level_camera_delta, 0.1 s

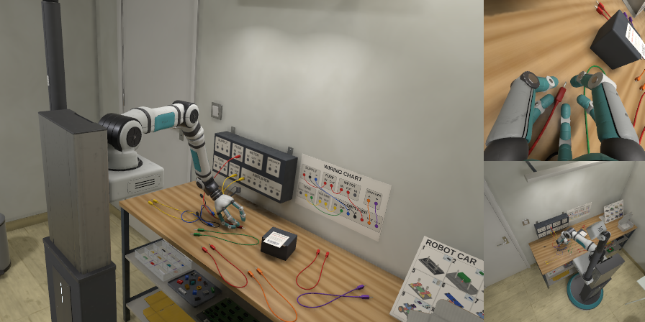R 61 898 1638, 69 65 -32, -59 24 -78, 44, tips 0 -30 147, 29 -10 147, 18 25 147, -15 25 146, -26 -9 146. Base. Camera 1688, 3 34 94, 100 -9 0

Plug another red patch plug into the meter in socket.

R500503499500500499503t500500500i500500500m500500500r492500501l491498502 B500500500
